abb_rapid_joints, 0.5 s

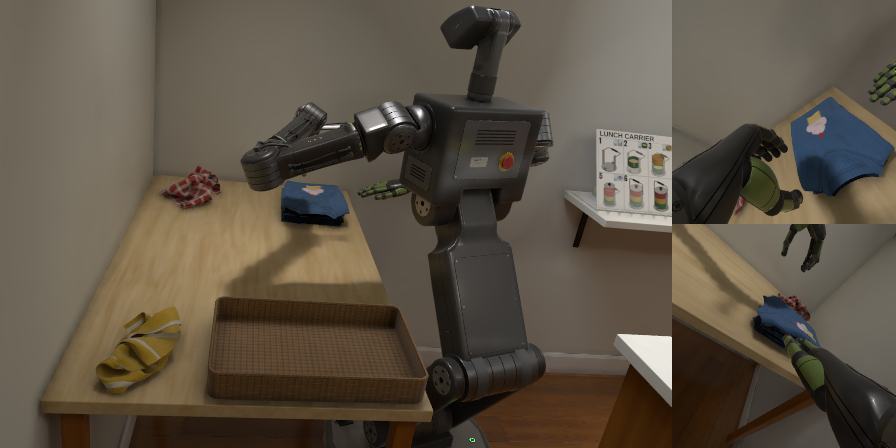R joints 59 48 -94 110 -138 23 -161, 423 -60 40, 16 19 -97, 46 85 24, 30, tips 55 104 75, 27 144 97, 4 153 102, -18 145 97, -40 123 85. L joints 24 65 -24 131 47 -69 36, 437 259 194, 13 -2 -99, -96 24 -13, 57, tips 15 -11 125, 21 -83 125, 4 -83 125, -12 -83 122, -28 -85 109. Torso joints 442. Base. Camera -1130 977 722, 81 -45 -38, -43 -89 13
T_ROB_R: MoveAbsJ [59.2,48.2,-94.3,110.1,-137.7,22.9,-161.5], vmax, fine, tool0;
T_ROB_R: g_MoveTo 29.8;
T_ROB_R: Set_thumb [55.3,103.7,74.5];
T_ROB_R: Set_index [26.9,143.6,96.7];
T_ROB_R: Set_middle [4.2,153.3,102.1];
T_ROB_R: Set_ring [-17.5,145.1,97.2];
T_ROB_R: Set_little [-39.8,122.8,84.9];
T_ROB_L: MoveAbsJ [23.6,65.4,-24.0,131.3,47.5,-69.0,36.3], vmax, fine, tool0;
T_ROB_L: g_MoveTo 56.9;
T_ROB_L: Set_thumb [15.1,-11.0,124.6];
T_ROB_L: Set_index [20.9,-82.8,125.4];
T_ROB_L: Set_middle [4.1,-82.9,125.1];
T_ROB_L: Set_ring [-12.4,-83.3,121.7];
T_ROB_L: Set_little [-27.8,-85.3,109.4];
Set_torso [442.3];
Set_base [0.0,0.0,0.0];

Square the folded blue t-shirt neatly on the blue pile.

T_ROB_R: g_MoveTo 88.1;
T_ROB_R: Set_thumb [32.2,-0.6,124.4];
T_ROB_R: Set_index [21.1,111.2,122.4];
T_ROB_R: Set_middle [4.2,111.5,124.4];
T_ROB_R: Set_ring [-13.0,114.0,118.9];
T_ROB_R: Set_little [-31.2,110.4,97.9];
T_ROB_L: MoveAbsJ [23.6,65.4,-24.1,131.3,47.5,-69.1,36.3], vmax, fine, tool0;
T_ROB_L: g_MoveTo 56.6;
T_ROB_L: Set_index [20.8,-82.5,125.2];
T_ROB_L: Set_middle [4.1,-83.0,125.1];
T_ROB_L: Set_ring [-12.4,-83.4,121.7];
T_ROB_L: Set_little [-27.6,-85.0,109.0];
